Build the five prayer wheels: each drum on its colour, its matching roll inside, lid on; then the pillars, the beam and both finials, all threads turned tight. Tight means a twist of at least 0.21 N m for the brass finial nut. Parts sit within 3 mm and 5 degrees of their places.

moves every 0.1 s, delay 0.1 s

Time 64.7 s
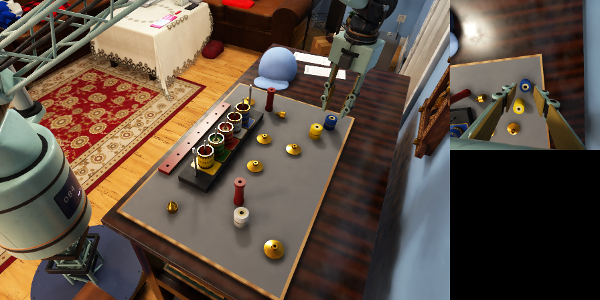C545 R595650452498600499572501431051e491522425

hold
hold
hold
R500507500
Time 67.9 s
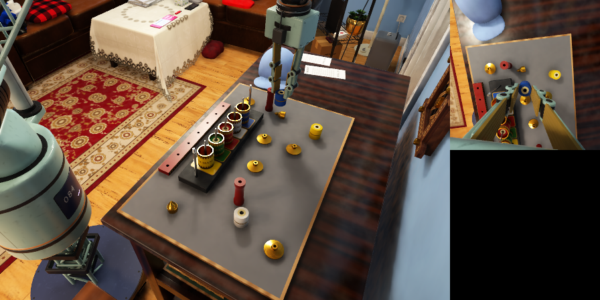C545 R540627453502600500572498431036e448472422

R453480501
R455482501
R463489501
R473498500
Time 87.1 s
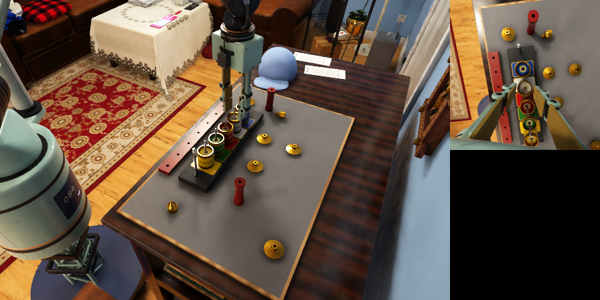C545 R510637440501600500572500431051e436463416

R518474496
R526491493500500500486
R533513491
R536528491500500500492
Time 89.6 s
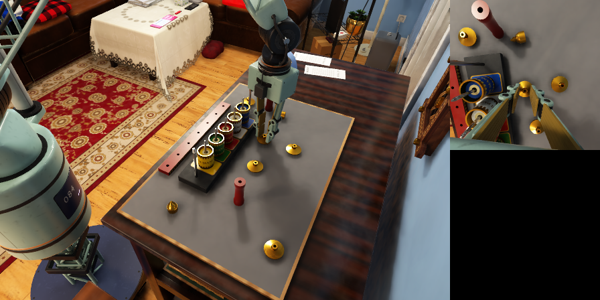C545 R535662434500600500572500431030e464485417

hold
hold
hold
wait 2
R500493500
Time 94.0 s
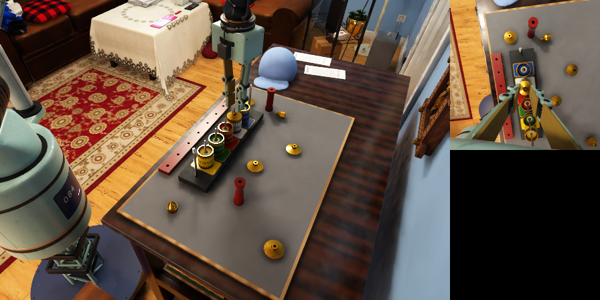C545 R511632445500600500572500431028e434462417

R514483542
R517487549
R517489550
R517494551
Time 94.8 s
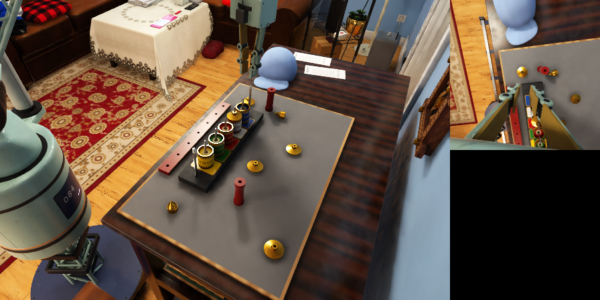C545 R523632482499600498572500431028e443474439

R507549518
R503546509
R501540504
R501528501
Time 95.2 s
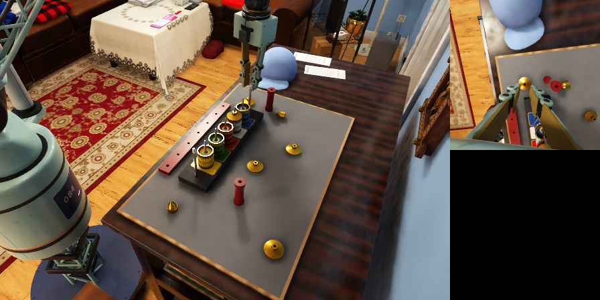C545 R525653488499600499572500431028e452485446

R501518500
R500508499
hold
hold
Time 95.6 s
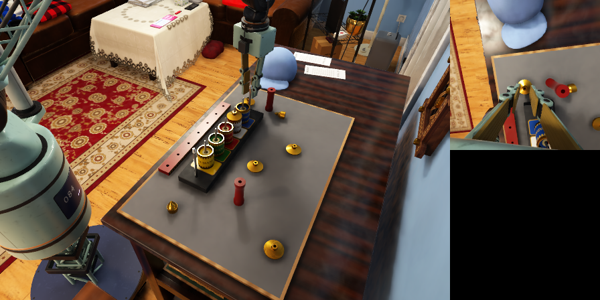C545 R525656488500600500572500431028e454487447

hold
R500505500
R500509500
R500512500
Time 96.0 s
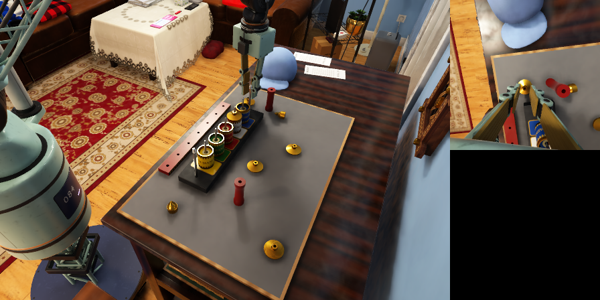C545 R525658488500600500572500431028e455488447

R499512500
R499509500
R500505500
R500502500
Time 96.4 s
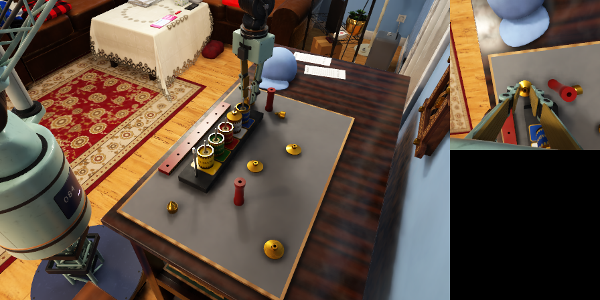C545 R525662488500600500572500431028e456490448

R501501500500500500481
hold
hold
hold
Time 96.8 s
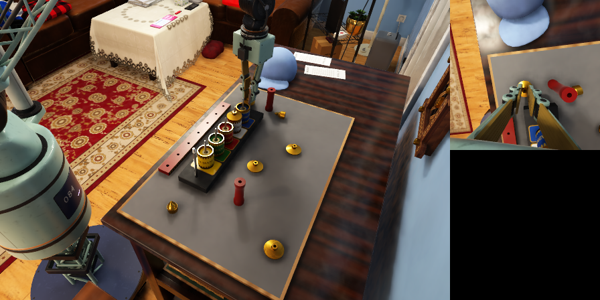C545 R525662488500600500572500431015e457490448

hold
hold
R500492500500500500494
R499482500500500500504
R499467499
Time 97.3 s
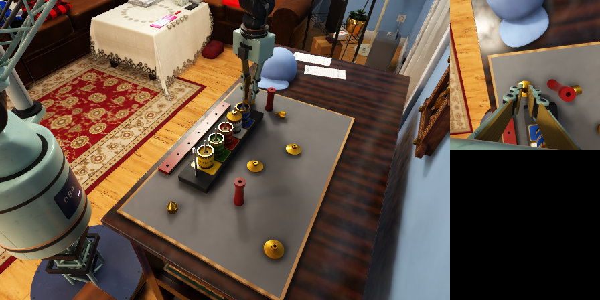C545 R525658488500600500572500431014e455488447

R499457498
R499449495
R498449491
R497451485
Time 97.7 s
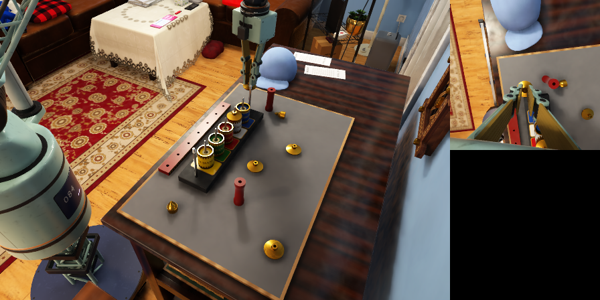C545 R524635485501600500572500431015e445477441

R495454479
R492464469
R490477459
R489492452
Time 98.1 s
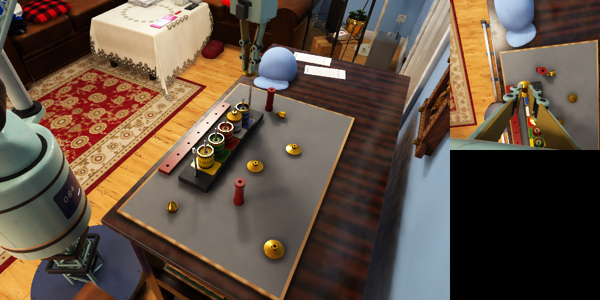C545 R521622473501600501572500431015e436467430

R488502451
R490510458
R492514467
R495515481
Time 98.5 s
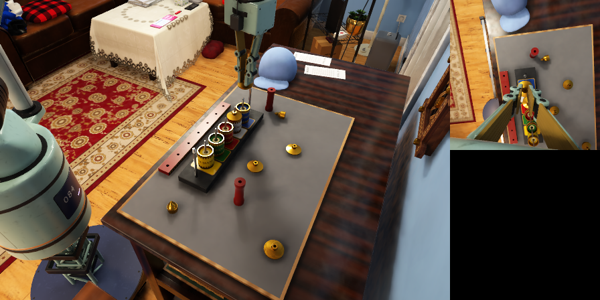C545 R517626454500600501572501431015e434463421

R498513494
R500508500
hold
hold
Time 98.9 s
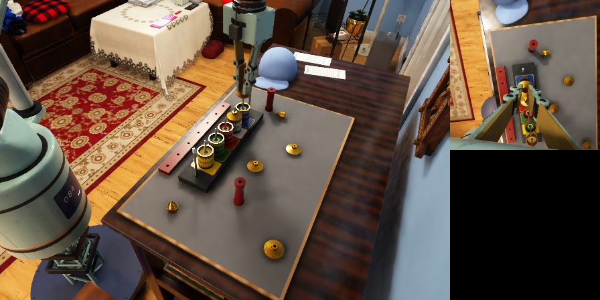C545 R517629453500600500572500431015e436464422

hold
R500503500
R499507501
R500510501
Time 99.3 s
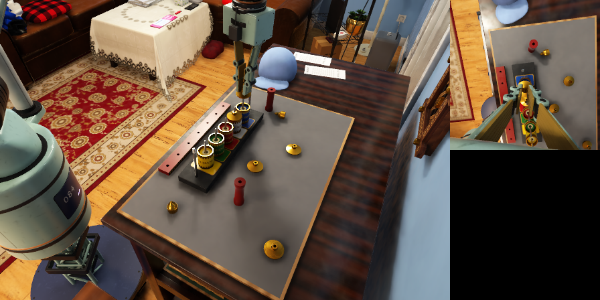C545 R517631453500600500572500431015e437465422

R500511500
R500515500
R500520500
R500520500500500499500
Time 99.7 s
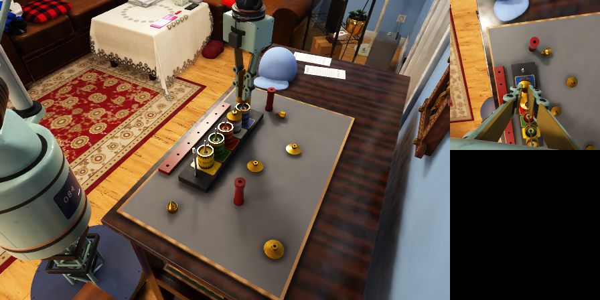C545 R517637453499600500572500431015e441468423

R499516500
R499510500
R500506500500500500513
R500503500
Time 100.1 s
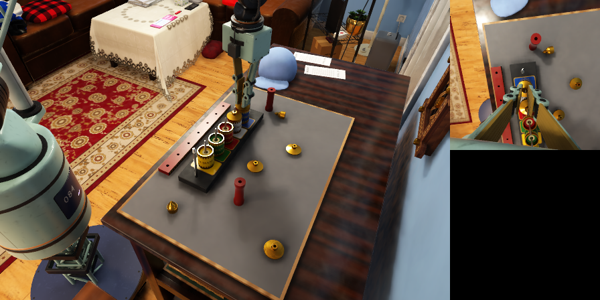C545 R517642453500600500572500431015e443470425

hold
hold
hold
hold
R501491500
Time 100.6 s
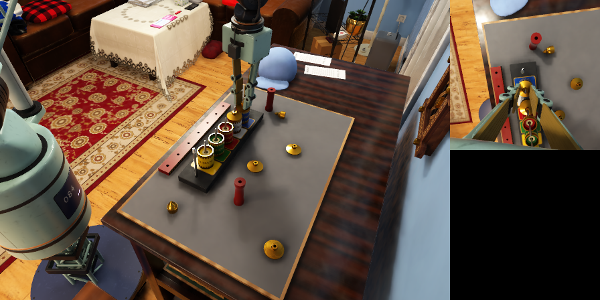C545 R517642453500600500572500431028e443470425

R501481499
R504471496
R510470492
R522483484
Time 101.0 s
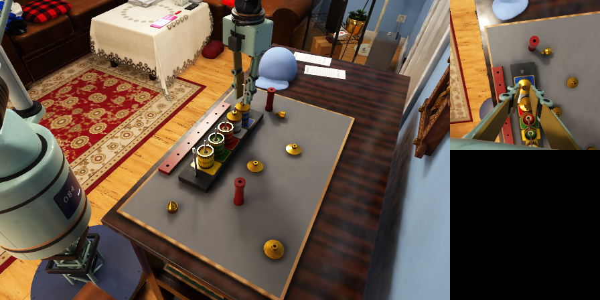C545 R518633452500600500572500431028e438466421

R533500475
R539517470
R540523469
R540525469
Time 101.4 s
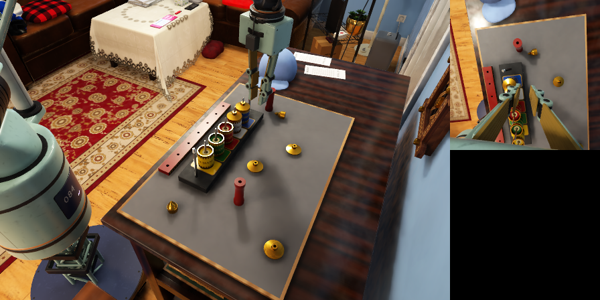C545 R532634442499600500572501431028e450473416

R541526469
R541526469
R540526469
R533527473
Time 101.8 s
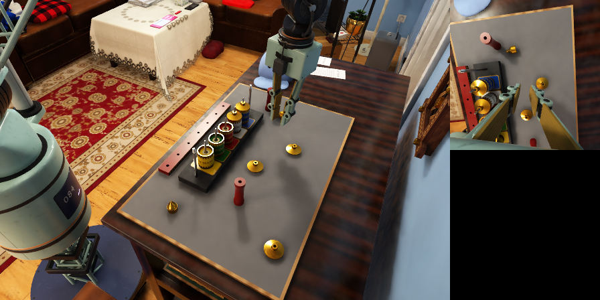C545 R550645429498600500572502431028e465485410

R525526480
R515522489
R505517496
R500509500
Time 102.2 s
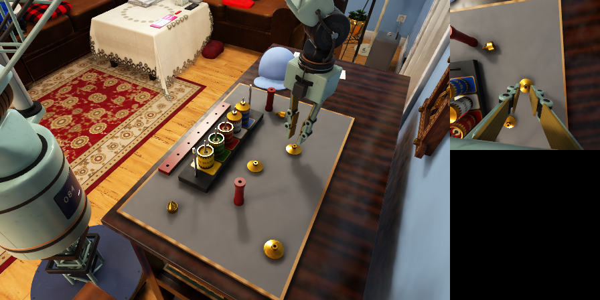C545 R559655422498600500572501431028e473492408

R500503500
hold
hold
R500505500
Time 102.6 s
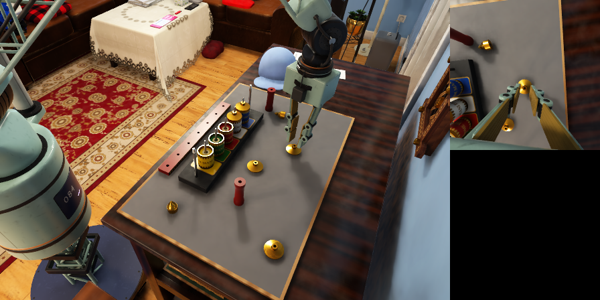C545 R559656422500600500572500431028e473492408

R500510500
R500513500
R500512500
R500508500
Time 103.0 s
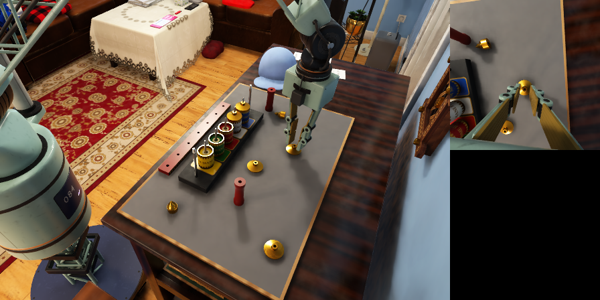C545 R559661422500600500572500431028e475494409

R500505500
hold
hold
R500500500500500500481
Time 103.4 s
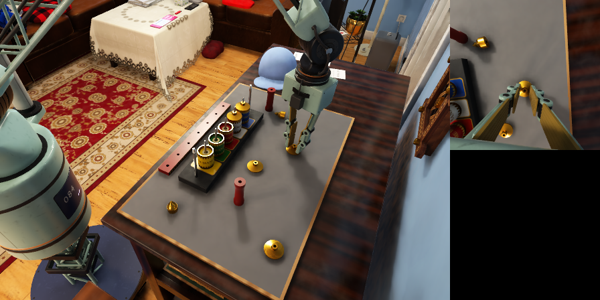C545 R559662422500600500572500431028e475495409

hold
hold
hold
hold
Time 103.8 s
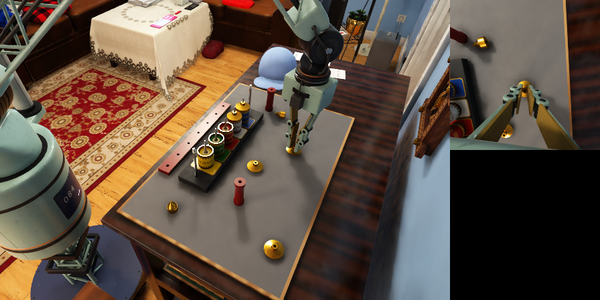C545 R559662422500600500572500431014e475495409

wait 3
R497492501
R492484501
R479474502
R466470503
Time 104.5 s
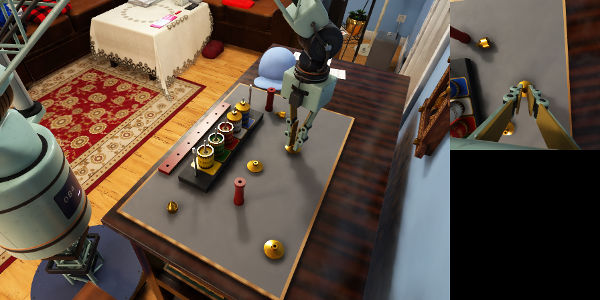C545 R555656422500600500572500431014e470489409

R457469505
R454470505
R453472504
R452471504
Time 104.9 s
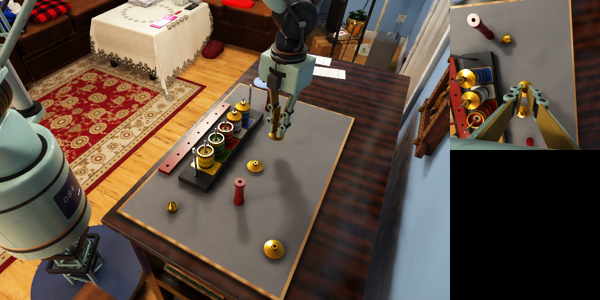C545 R538644424502600500572498431014e453473409

R452471504
R453472505
R454473504
R457475504
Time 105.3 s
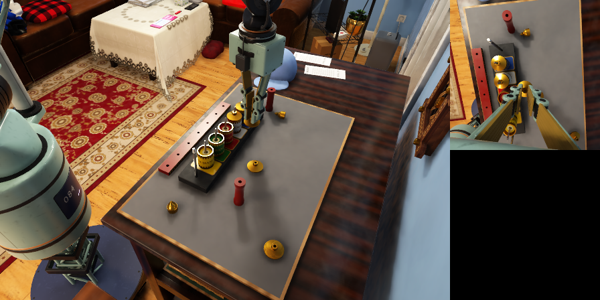C545 R517632426502600500572498431014e434461408

R463483504
R472493503
R485503501
R495508500
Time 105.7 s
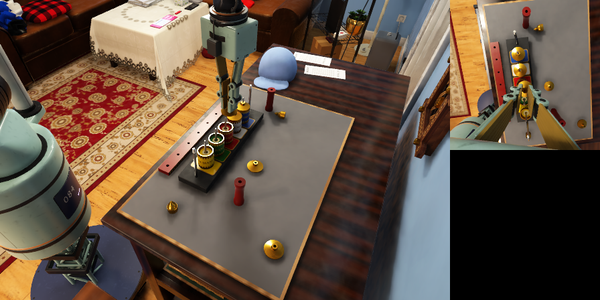C545 R503626427501600500572499431014e424455407

R500508500
hold
R500499500
hold
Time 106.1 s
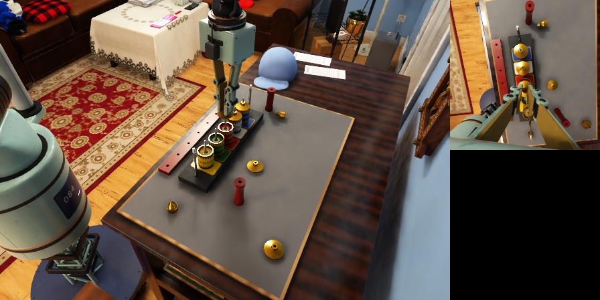C545 R502629427499600500572500431014e426456408

hold
R500503501
R501506501
R501509501
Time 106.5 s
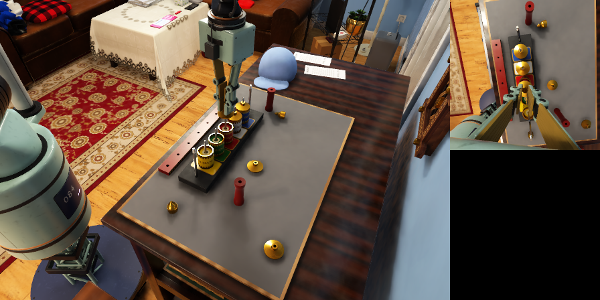C545 R502629427500600500572500431014e427457408

R500511500
R499516500
R500520500
R500520500
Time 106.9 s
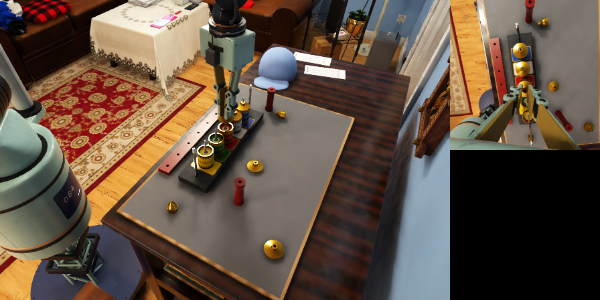C545 R502635427500600500572500431014e432460409

R500516500
R500510500
R500505500500500499514
R500502500
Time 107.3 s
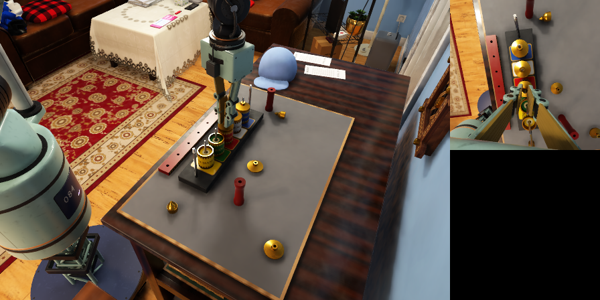C545 R502642427500600500572500431014e435462410

hold
hold
hold
hold
R500492500
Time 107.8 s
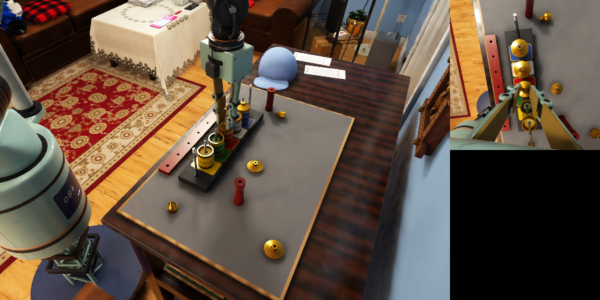C545 R502642427500600500572500431028e435462410

R500483499
R502473496
R507471493
R516484484
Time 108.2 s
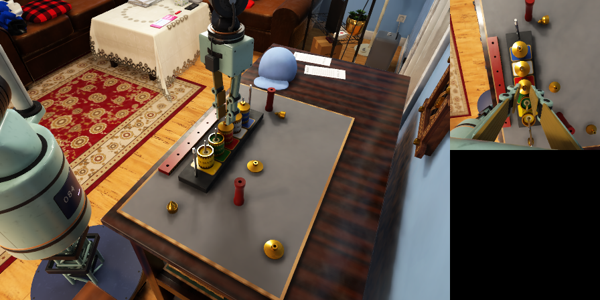C545 R503633426501600500572499431028e429458408

R524502474
R531520468
R532527467
R531531468
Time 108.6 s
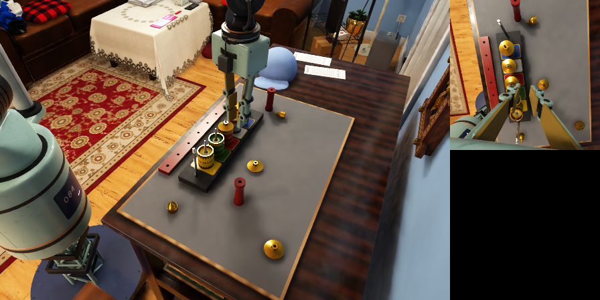C545 R514635415499600500572501431028e440463402

R529534469
R521535477
R514534485
R506526493
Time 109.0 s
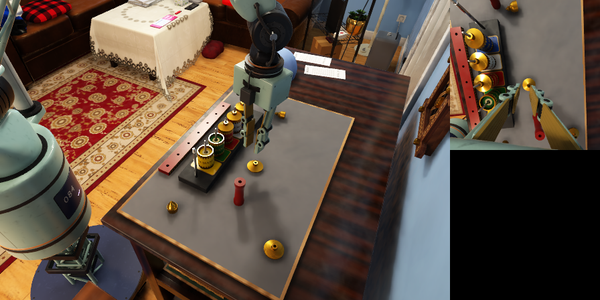C545 R525650404498600501572502431028e454474397

R502516497
R499507500
hold
hold
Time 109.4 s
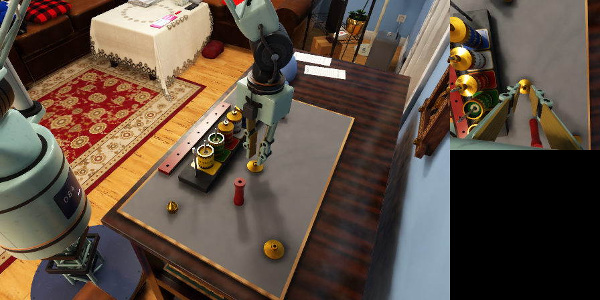C545 R526656403500600500572500431028e457476398

R500500500500500500500
hold
R500501500
R500504500
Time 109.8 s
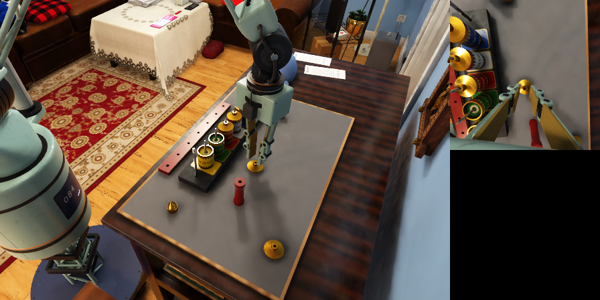C545 R526656403500600500572500431028e457476398

R500509500
R500512500
R500511500
R500509500
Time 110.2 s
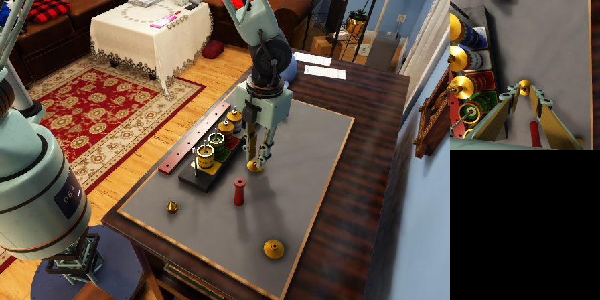C545 R526660403500600500572500431028e460478398

R500506500
hold
hold
R500500500500500500481
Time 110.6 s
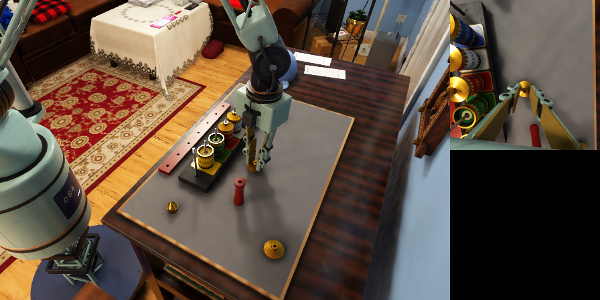C545 R526662403500600500572500431028e461479398

hold
hold
hold
hold
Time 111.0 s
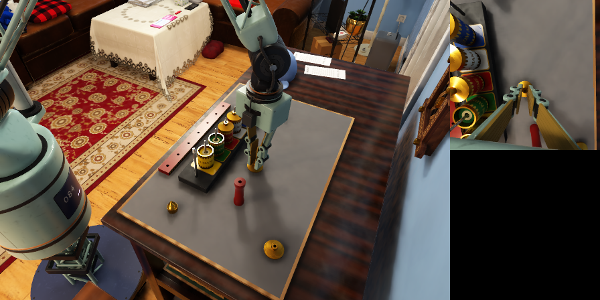C545 R526662403500600500572500431014e461479398

hold
R500500500500500500495
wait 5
R500492500
R499482500
R495468501
R491459503
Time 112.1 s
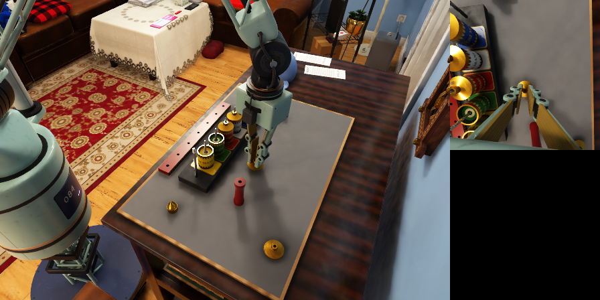C545 R525657403500600500572500431014e455474398

R482454507
R475456510
R467462512
R462468514
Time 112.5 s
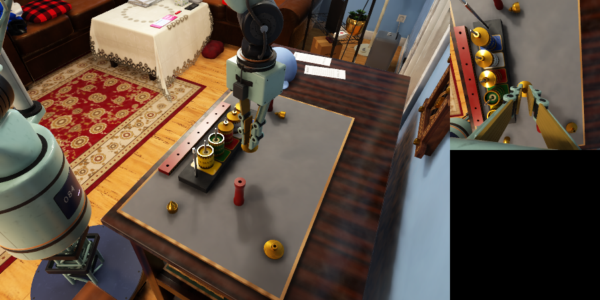C545 R517638406501600500572499431014e437462399

R460473515
R461478514
R467486512
R476496509
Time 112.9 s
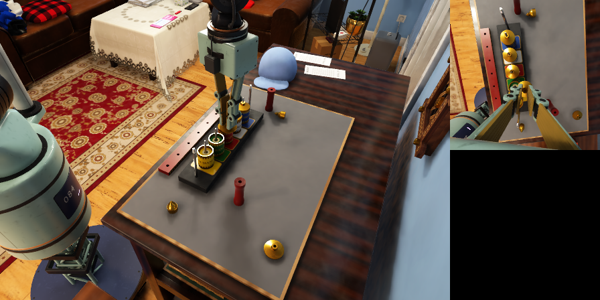C545 R499626412502600499572498431014e420453400

R487505505
R495509502
R499508500
hold
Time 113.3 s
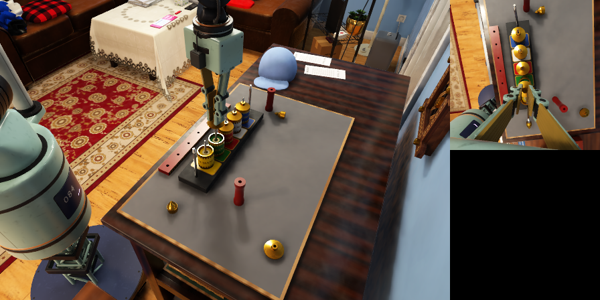C545 R495629414500600500572500431014e421453401

hold
hold
R500503500
R500506500
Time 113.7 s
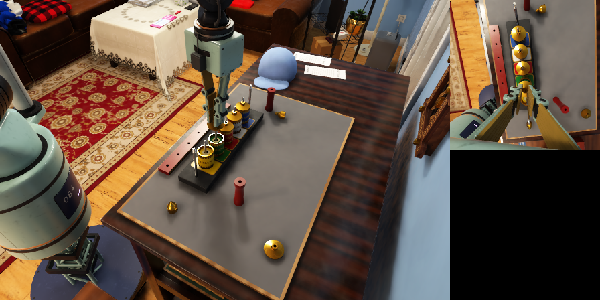C545 R495629414500600500572500431014e421453401

R501509501
R500511501
R500516500
R500520500
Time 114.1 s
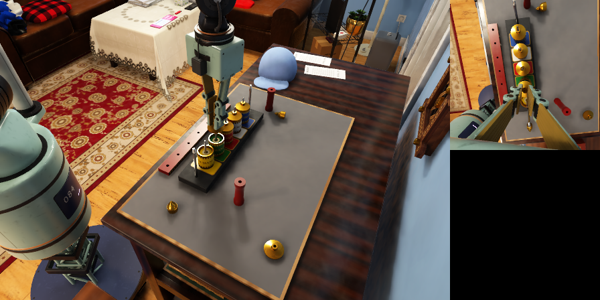C545 R495633414500600500572500431014e426455402

R500519500
R500515500
R500510499
R500506500500500499514
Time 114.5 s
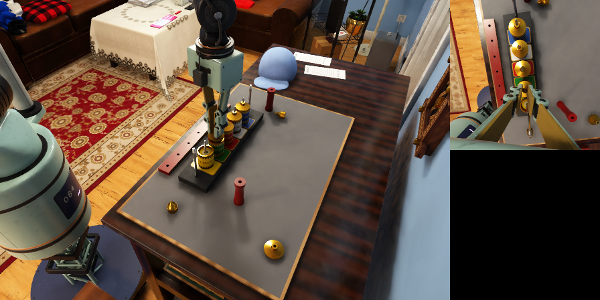C545 R495641414500600500572500431014e431458403

R499502500
hold
R501500500
hold
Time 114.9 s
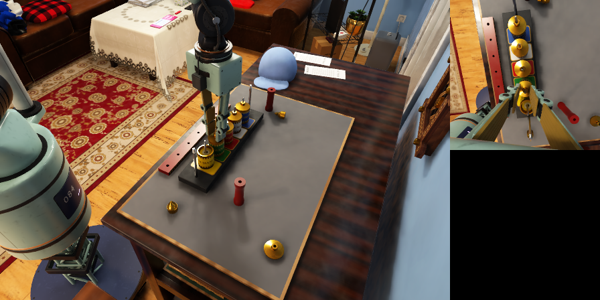C545 R495642414500600500572500431028e431459403

hold
hold
R500492500
R501483499
R502475494
